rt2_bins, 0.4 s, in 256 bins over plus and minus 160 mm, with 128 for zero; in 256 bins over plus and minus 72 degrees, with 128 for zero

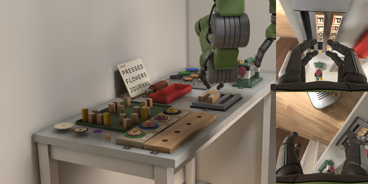R 341 -154 176, 0 0 -100, 34 94 0, 126, tips 18 -74 147, 18 74 147, -18 74 147, -18 -74 147. L 495 26 80, 23 -25 -94, 73 69 0, 25, tips 18 21 146, 18 -20 146, -18 -19 146, -18 19 146. Base. Camera -1139 847 497, 93 -28 -24, -30 -95 -3

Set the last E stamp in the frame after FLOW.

0 128 128 128 128 128 128 0 128 128 128 128 128 128 128 128 128 128 128 128 108 208 132 129 128 145 204 128 128 128 128 128 128 128 128 128 128 128 128 128 128 128
